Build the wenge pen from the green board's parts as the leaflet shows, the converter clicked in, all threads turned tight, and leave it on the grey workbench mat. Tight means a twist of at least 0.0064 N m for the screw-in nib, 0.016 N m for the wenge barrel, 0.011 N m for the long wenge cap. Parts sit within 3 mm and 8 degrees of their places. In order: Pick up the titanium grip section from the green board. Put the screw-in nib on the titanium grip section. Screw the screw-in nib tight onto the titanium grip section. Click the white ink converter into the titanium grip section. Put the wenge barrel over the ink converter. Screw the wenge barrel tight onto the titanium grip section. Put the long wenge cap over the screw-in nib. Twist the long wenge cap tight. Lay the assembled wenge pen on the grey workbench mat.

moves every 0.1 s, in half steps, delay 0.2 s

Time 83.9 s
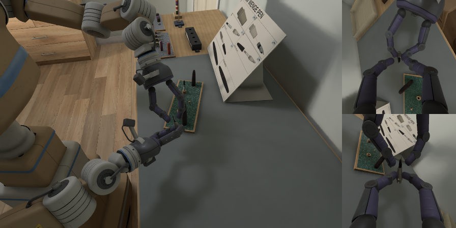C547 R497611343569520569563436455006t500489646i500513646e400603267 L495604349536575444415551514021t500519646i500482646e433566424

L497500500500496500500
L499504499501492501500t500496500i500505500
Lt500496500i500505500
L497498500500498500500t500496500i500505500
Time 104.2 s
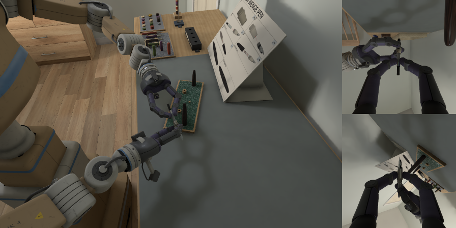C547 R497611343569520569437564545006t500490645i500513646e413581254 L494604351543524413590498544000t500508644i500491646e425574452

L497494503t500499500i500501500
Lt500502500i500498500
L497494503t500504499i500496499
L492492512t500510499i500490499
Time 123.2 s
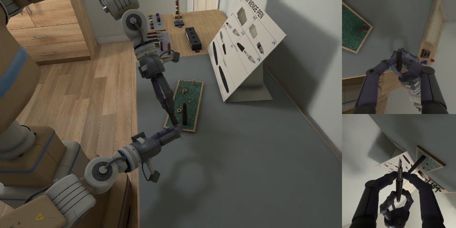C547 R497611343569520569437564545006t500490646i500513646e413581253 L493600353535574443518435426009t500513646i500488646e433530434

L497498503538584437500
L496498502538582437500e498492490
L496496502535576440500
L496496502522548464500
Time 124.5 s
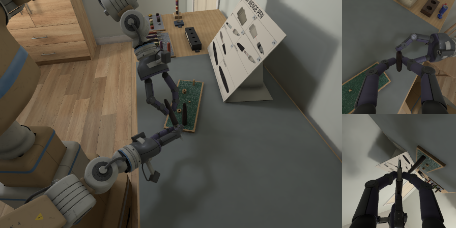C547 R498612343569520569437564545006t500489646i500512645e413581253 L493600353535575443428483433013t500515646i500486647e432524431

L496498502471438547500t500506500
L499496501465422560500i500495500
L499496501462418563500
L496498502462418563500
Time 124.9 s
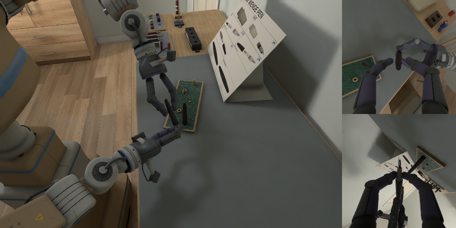C547 R498612343569520569437564545006t500489646i500512645e413581253 L493600353535574443464455419028t500523646i500478647e433528433

L496498502462418563500
L499498501462420560500
L497498500462418563500
L499498501463418561500
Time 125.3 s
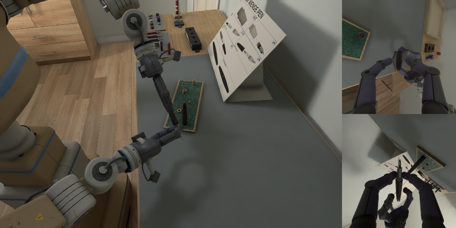C547 R498612343569520569437564545006t500489646i500512645e413581253 L493600353535574443536433435029t500523646i500477647e434534436

L497496500463420561500
L497496500462420560500
L496498502462418563500
L496498502462420563500
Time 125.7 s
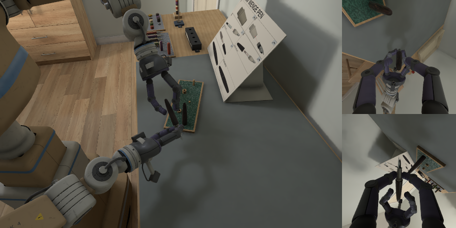C547 R498612343569520569437564545006t500489646i500512645e413581253 L493600353535574443586451489029t500523646i500477647e435540437

L497496500462418563500
L497496500462418563500
L497498500463420561500
L497498500462418563500
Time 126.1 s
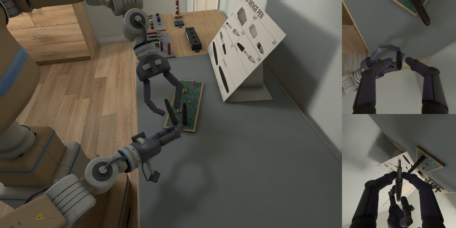C547 R498612343569520569437564545006t500489646i500512645e413581253 L493600353535574443587497549029t500523646i500477647e435547437

L497498500463420561500
L497498500463420561500
L497498500462420560500
Rt500520490i500471483 L496496502462416563500
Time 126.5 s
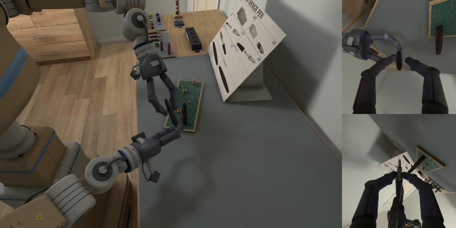C547 R498612343569520569437564545006t500489646i500512645e413581253 L493600353535575443538545581029t500523646i500477647e435552435

L496498502463420561500
L497498500462418563500
L499498501462418563500
L497496500462416563500e497516489
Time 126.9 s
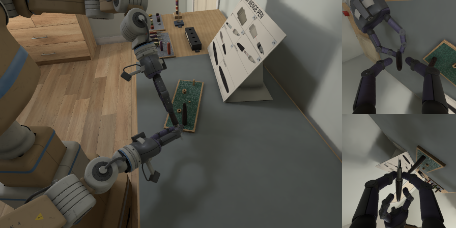C547 R498612343569520569437564545006t500489646i500512645e413581253 L493600353535575443466566567029t500523646i500477647e435558433

L496496502462420560500
L497496500462420560500
L497498500462418563500
L497498500462418563500
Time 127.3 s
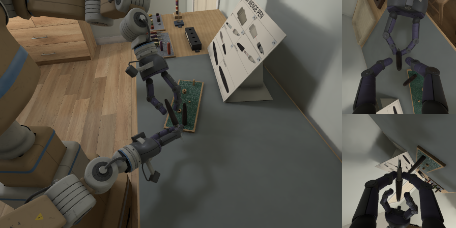C547 R498612343569520569437564545006t500489646i500512645e413581253 L493600353535574443414550513029t500523646i500477647e434562431

L496498502462418563500
L496496502462418563500
L499496501464424557500
L497498500476450538500
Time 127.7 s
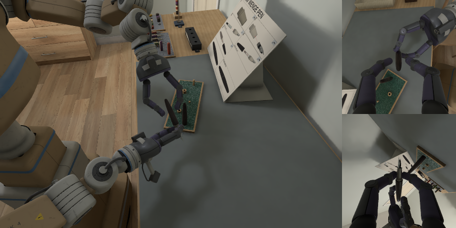C547 R498612343569520569437564545006t500489646i500512645e413581253 L493600353535575443412504452029t500523646i500477647e433566428

hold
L496498502499496501500
hold
hold
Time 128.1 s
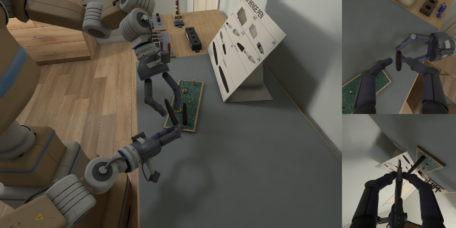C547 R498612343569520569437564545006t500489646i500512645e413581253 L493600353535574443426484434029t500523646i500477647e433568426

hold
hold
L496496502
Rt500521489i500471484
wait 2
Lt500496500i500505500
L499498501499498501500
Lt500496500i500505500
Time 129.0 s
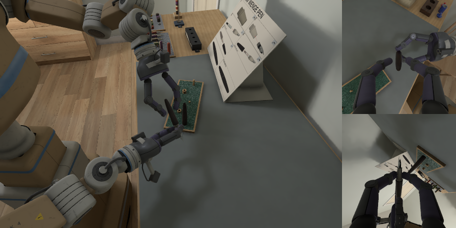C547 R498612343569520569437564545006t500489646i500512645e413581253 L493600353535574443426484434029t500523646i500477647e433568426

Lt500496500i500505500
Lt500496500i500505500
Lt500496500i500505500
Lt500496500i500505500
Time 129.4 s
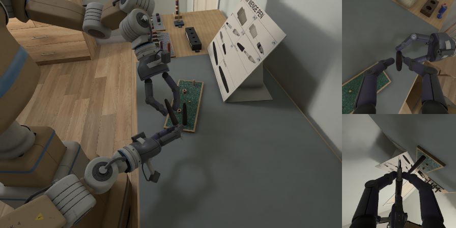C547 R498612343569520569437564545006t500489646i500512645e413581253 L493600353535574443427483434017t500517646i500484647e433568426

L496498502503506494500t500496500i500505500
L497498500516534474500t500498499i500504498
L497498500530562452500t500495498i500509496
L499496501535576440500t500492496i500513493
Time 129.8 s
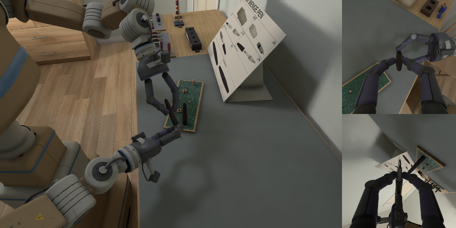C547 R498612343569520569437564545006t500489646i500512645e413581253 L493600353535574443424487437011t500514646i500487647e433567427

L496496502537580439500i500512495
L496496502537580439500t500491496i500513495
L497496503539582436500
L497496503538580437500t500492497e505472515
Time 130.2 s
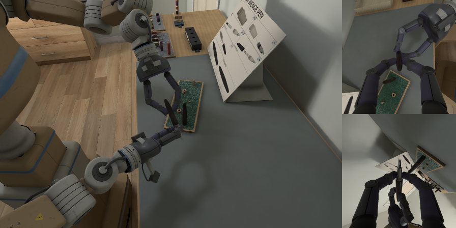C547 R497612343569520569437564545006t500489646i500512645e413581253 L493601353535574443407535488009t500514646i500488646e434564430

L497496503538580437500
L496496502538582437500
Ri500472485 L496498502538580440500
L497496500540582439500
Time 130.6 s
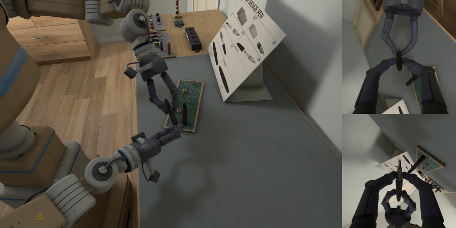C547 R497611343569520569437564545006t500489646i500512645e413581253 L493600353536574443442565548009t500514646i500488646e434559433

L497496500538582437500
L497496503538580437500
L497496503538580437500
L496496502538582437500
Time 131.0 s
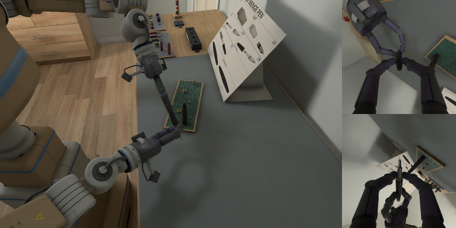C547 R498612343569520569437564545006t500489646i500512645e413581253 L493600353535574443510558581009t500514646i500488646e435554435

L496498502538582437500
L497496503538582437500
L497496503538580437500
L497496500538580437500e503466497
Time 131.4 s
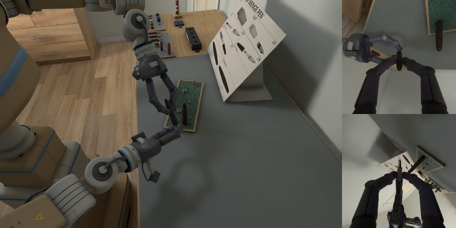C547 R498611343569520569437564545006t500489646i500512645e413581253 L493601353535574443573517566009t500514646i500488646e435549436

Re504496504 L497496500538580437500
L496496502538580437500
L496494502538580437500
L496500502541582437500
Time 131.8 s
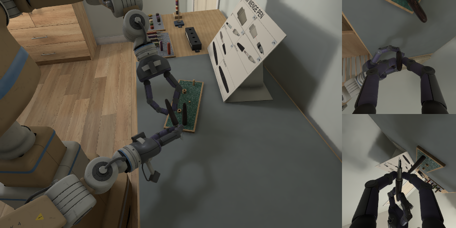C547 R498611343569520569437564545006t500489646i500512645e413580253 L493600353535574443593466514009t500514646i500488646e435542437

L499496501540580439500
L499496501538582437500
L496496502538584437500
L496496502538582437500
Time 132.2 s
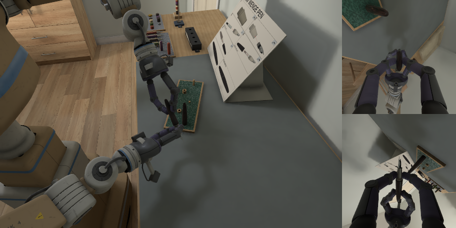C547 R498611343569520569437564545006t500489646i500512645e413580253 L493601353535574443559435452009t500514646i500488646e434536436

L496496502539582436500
L497496503537580439500
L497496503538582437500
L499496501538582437500
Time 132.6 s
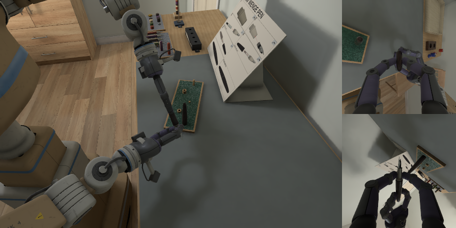C547 R497611343569520569437564545006t500489646i500512645e413580253 L493600353535574443491442419009t500514646i500488646e434530434

L496496502536574443500
L496496502522548464500
L497496503509520484500
hold
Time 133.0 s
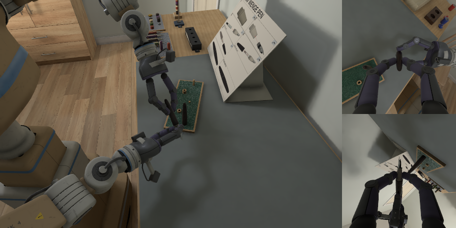C547 R497611343569520569437564545006t500489646i500512645e413580253 L493600353535574443431480431009t500514646i500488646e433525432

hold
Lt500493497i500509496
Lt500498499i500503499
Lt500501500i500499500
L496496502496494504500t500503500i500497500
L497496500483468525500t500505500i500495500
